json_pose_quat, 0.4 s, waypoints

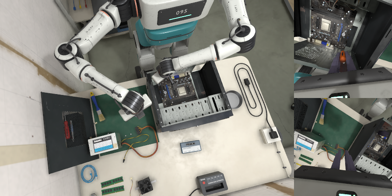R 484 -282 982, 0 0 -100, -34 94 0, 16. L 299 -106 850, -16 1 -99, 41 -91 -7, 20. Base. Camera 609 -260 1802, -22 5 -97, 25 97 -1
{"right": {"position": [0.484, -0.282, 0.982], "rotation": [0.001, -0.171, 0.985, 0.001], "gripper": 0.016}, "left": {"position": [0.299, -0.106, 0.850], "rotation": [0.020, -0.973, -0.215, 0.077], "gripper": 0.020}, "base": [0.000, 0.000, 0.000]}

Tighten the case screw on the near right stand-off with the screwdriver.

{"right": {"position": [0.484, -0.281, 0.982]}, "left": {"position": [0.296, -0.106, 0.848], "rotation": [0.016, -0.974, -0.214, 0.076], "gripper": 0.000}}
